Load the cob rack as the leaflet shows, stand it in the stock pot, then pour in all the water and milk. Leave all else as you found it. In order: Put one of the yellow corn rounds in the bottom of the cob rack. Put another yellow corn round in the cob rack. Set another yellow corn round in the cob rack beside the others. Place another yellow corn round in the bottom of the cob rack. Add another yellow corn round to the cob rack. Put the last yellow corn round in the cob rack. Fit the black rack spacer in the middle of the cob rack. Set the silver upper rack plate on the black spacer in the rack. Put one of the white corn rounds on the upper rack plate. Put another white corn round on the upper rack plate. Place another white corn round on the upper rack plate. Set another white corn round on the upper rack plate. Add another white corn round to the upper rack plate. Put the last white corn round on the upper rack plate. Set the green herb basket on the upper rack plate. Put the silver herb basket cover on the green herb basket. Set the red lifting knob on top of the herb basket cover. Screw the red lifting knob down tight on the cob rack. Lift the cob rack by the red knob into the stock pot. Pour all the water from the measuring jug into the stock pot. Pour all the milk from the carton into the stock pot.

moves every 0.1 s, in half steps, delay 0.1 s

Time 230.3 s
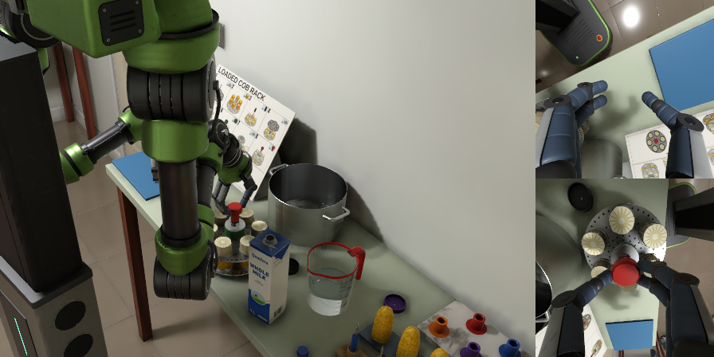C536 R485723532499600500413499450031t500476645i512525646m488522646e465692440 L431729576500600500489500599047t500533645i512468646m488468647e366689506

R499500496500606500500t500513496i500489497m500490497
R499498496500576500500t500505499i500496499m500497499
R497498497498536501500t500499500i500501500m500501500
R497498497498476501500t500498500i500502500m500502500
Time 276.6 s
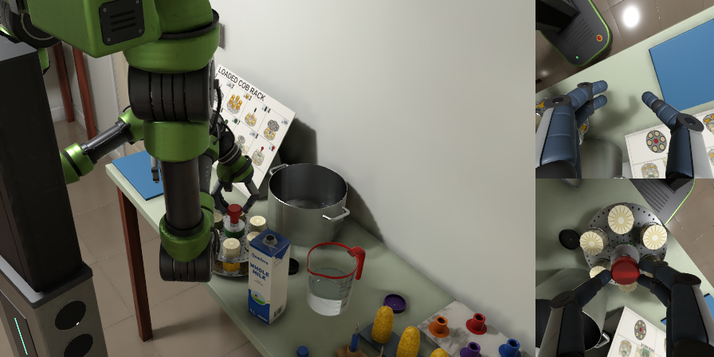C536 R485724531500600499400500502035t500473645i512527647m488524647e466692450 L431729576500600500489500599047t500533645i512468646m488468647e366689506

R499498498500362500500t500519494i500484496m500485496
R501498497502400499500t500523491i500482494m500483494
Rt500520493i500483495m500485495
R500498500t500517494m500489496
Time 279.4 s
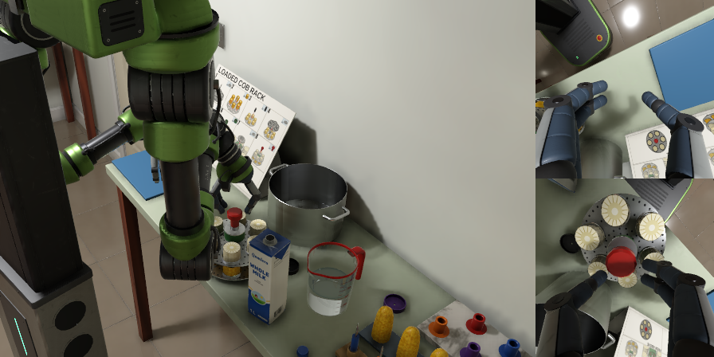C536 R485724531500600499401500516047t500467645i512532647m488530646e466692451 L431729576500600500489500599047t500533645i512468646m488468647e366689506

R502510480500492500500
R502514474503488501500
R502514474503488501500
R502508480
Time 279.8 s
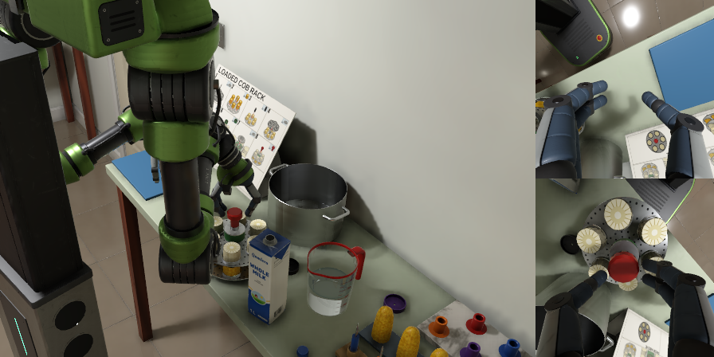C536 R486726529500600499401500512048t500467645i512532647m488532647e466692448 L431729576500600500489500599047t500533645i512468646m488468647e366689506

R501502489500496500500
hold
Rt500503501i500496500m500496500
Rt500504501i500495500m500495500
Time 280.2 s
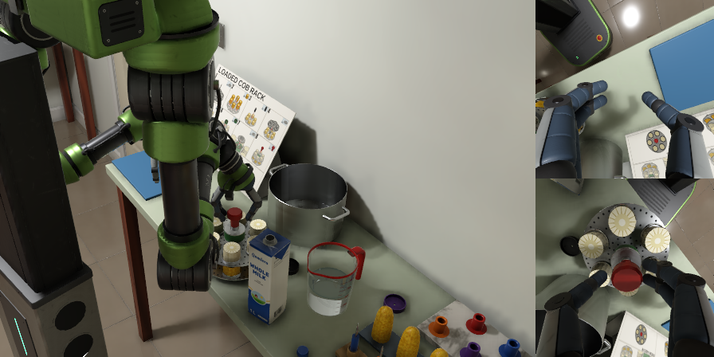C536 R486727527499600500400499508048t500467645i512532647m488532647e466692445 L431729576500600500489500599047t500533645i512468646m488468647e366689506

R499500498t500504500i500495500m500495500
Rt500505500i500495500m500495500
Rt500505500i500495500m500495500
Rt500505500i500495500m500495500
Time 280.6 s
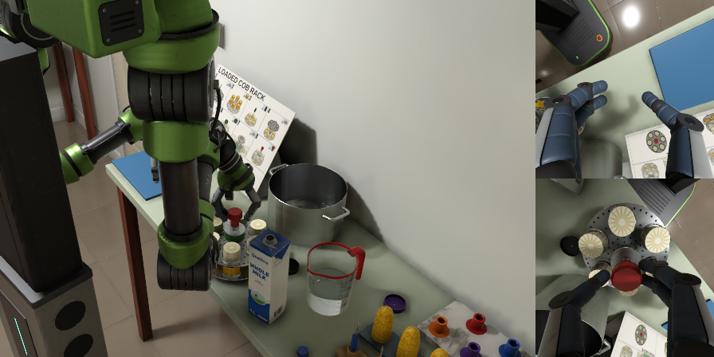C536 R486727527499600500400499508038t500471645i512527647m488526647e466692445 L431729576500600500489500599047t500533645i512468646m488468647e366689506

Rt500505500i500501500m500499500
Rt500501500i500499500m500499500
Rt500510497i500491498m500492498
Rt500518493i500483495m500484495
R499496498t500524490i500479493m500480493
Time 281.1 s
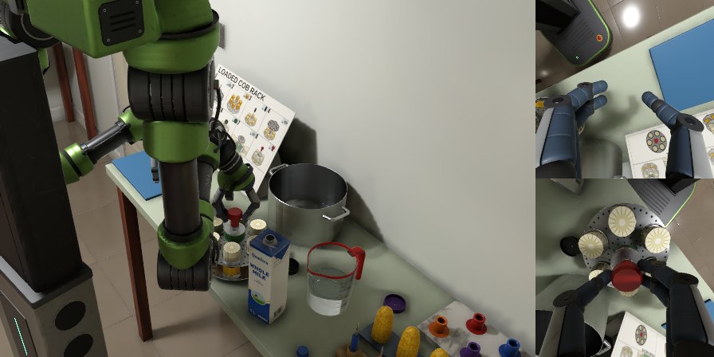C536 R486727527499600500400499508030t500477645i512524647m488524647e466692445 L431729576500600500489500599047t500533645i512468646m488468647e366689506

R499482498i500481493
R501466497i500481493m500481493
R510440493
R521420487
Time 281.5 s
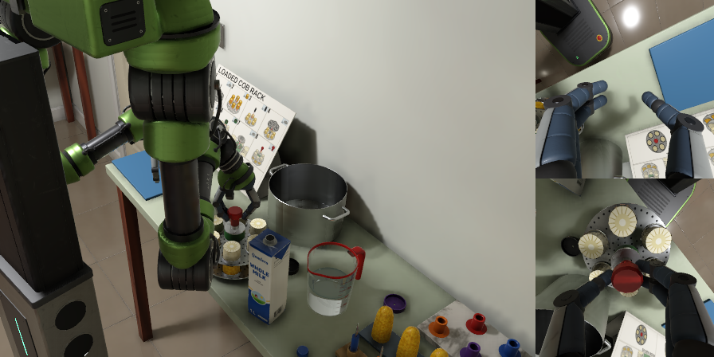C536 R486725527499600499400499508027t500478645i512522646m488522646e466692445 L431729576500600500489500599047t500533645i512468646m488468647e366689506

R538400480
R551396474
R561398473
R568406475
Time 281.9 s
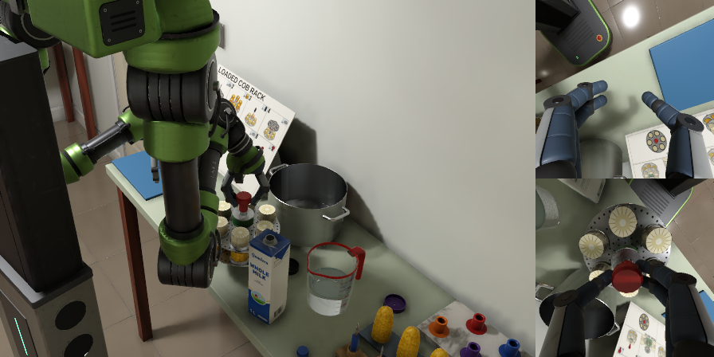C536 R493711524499600500400499508027t500478645i512522646m488522646e466692447 L431729576500600500489500599047t500533645i512468646m488468647e366689506

R571410478
R574414483
R579420490
R584426499
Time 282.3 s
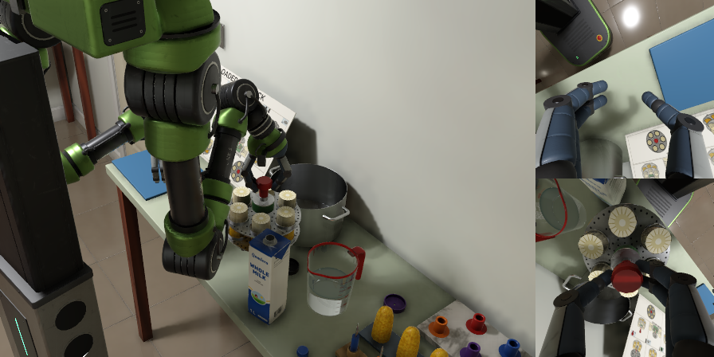C536 R506697520499600500400499508027t500478645i512522646m488522646e468692454 L431729576500600500489500599047t500533645i512468646m488468647e366689506

R588436513
R590444527
R589458544
R581470559
